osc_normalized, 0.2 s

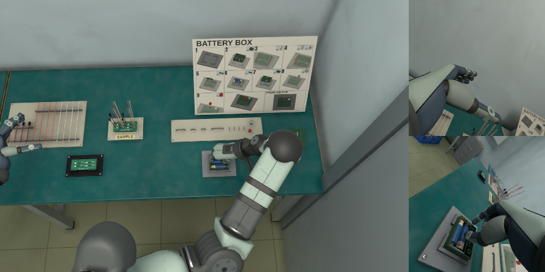R 396 -343 53, 10 14 -99, 43 89 17, 9, tips 13 24 105, 13 55 105, 6 37 62, -8 34 55. L 526 147 387, 29 -95 -9, -95 -28 -13, 81, tips 13 10 103, 18 -89 104, 3 -89 105, -11 -90 102. Base. Camera -4 -146 1279, 38 -14 -92, -33 -94 0

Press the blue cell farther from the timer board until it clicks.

[-0.006, 0.003, -0.002, 0.072, 0.006, 0.187, 0.78, 0.000, 0.000, 0.000, 0.000, 0.000, 0.000, 0.000, 0.000, 0.000, 0.000, 0.000, 0.000, 0.000, 0.000, 0.000, 0.000, 0.000, 0.000, -1.00, 0.000, 0.000, 0.000, 0.000, 0.000, 0.000, 0.000, 0.000, 0.000, 0.000, 0.000, 0.000, 0.000, 0.000, 0.000]
